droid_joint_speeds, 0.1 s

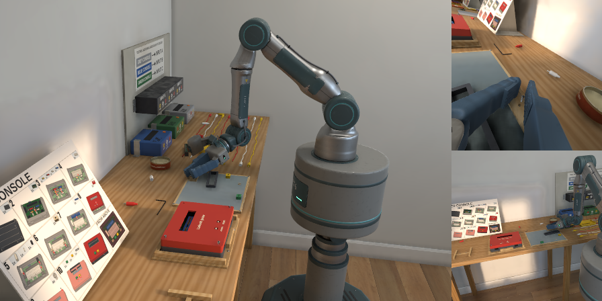R joints 21 47 133 132 66 3, 575 -27 23, 82 42 -40, 43 -90 -5, 13. Torso joints 130. Base. Camera 791 1436 660, -22 -91 -35, -98 22 4

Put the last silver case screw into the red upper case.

[-0.01, -0.18, -0.17, -0.41, -0.57, 0.51, 0.86, 0.000, 0.000, 0.000, 0.00]
